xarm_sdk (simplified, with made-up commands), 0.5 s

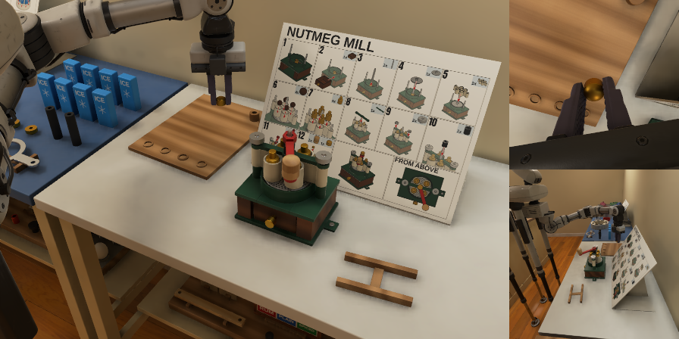R 777 -150 113, 1 0 -100, 35 -94 0, 21. Base. Camera -114 -543 645, 75 27 -60, 33 -95 -1
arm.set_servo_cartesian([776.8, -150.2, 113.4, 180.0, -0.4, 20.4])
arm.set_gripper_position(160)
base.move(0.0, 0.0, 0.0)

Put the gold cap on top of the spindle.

arm.set_servo_cartesian([703.3, -233.5, 156.4, 180.0, -0.1, 20.4])
arm.set_gripper_position(0)
